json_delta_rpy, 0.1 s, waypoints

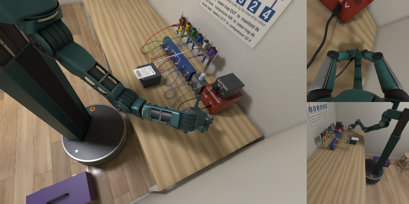R 737 -110 827, 80 11 -59, 41 -82 40, 0, tips 0 -11 149, 0 0 145, -9 5 150. Base. Camera 441 -419 1432, 3 55 -84, 99 9 9

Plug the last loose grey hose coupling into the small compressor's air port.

{"arm": {"position": {"x": -68.9, "y": 7.9, "z": 11.8}, "rotation": {"roll": 0.9, "pitch": -7.8, "yaw": 1.6}, "grip": 0.26, "thumb": {"thumb_x": 0.0, "thumb_y": 27.5, "thumb_z": -20.5}, "index": {"index_x": -29.0, "index_y": -17.0, "index_z": -32.0}, "middle": {"middle_x": 36.9, "middle_y": -21.0, "middle_z": -39.1}}, "base": {"forward": 0.1, "left": 0.0, "turn_left": 0.0}}
